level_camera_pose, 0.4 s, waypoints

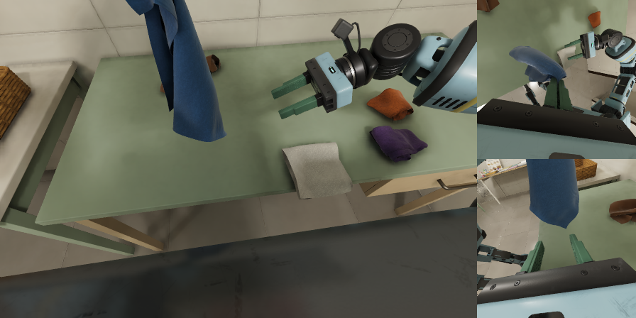R 92 292 325, -89 43 -14, -16 -1 99, 51. L -108 74 297, 50 86 7, 81 -44 -39, 2. Base. Head -8 58. Camera 1282, 0 85 53, 100 0 0
R523573331411543486484499599051 L473518324550586507581456461002 B500500500 E500500

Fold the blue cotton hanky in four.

L473518324550586507581456461000
